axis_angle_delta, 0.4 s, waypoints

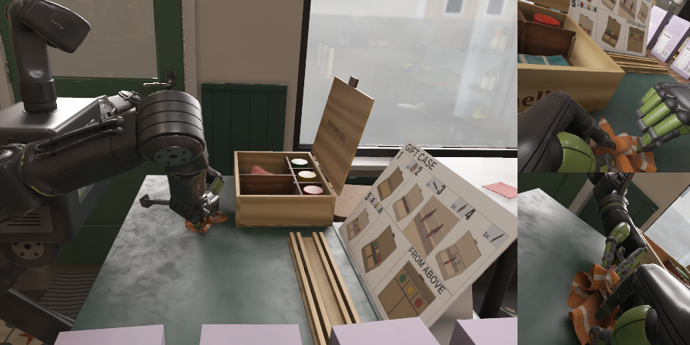R 336 82 821, 5 35 -94, 14 93 35, 0, tips 15 36 124, 16 57 125, 6 44 75, -10 41 66, -21 39 60. L 344 170 843, -21 -84 -50, -97 25 -1, 0, tips 11 -37 125, 19 -51 126, 6 -45 62, -10 -43 56, -22 -42 51. Base. Camera 405 -832 1347, 9 92 -38, 100 -8 4

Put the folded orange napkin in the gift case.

right position: 0.0 -0.1 -0.3; rotation: -0.91 0.22 -0.35 0.9; gripper: 0.5; thumb: 0.0 -0.5 0.2; index: 0.0 -0.1 0.0; middle: 0.0 0.0 0.0; ring: 0.0 0.0 0.0; little: 0.0 0.0 -0.1
left position: 0.1 1.8 -0.1; rotation: 0.03 -0.30 0.95 0.1; gripper: 1.7; thumb: 0.4 1.3 0.0; index: -0.4 -2.0 0.0; middle: 0.0 0.1 1.0; ring: -0.1 0.3 1.0; little: 0.1 0.2 0.8
base: 0.0 0.0 0.0
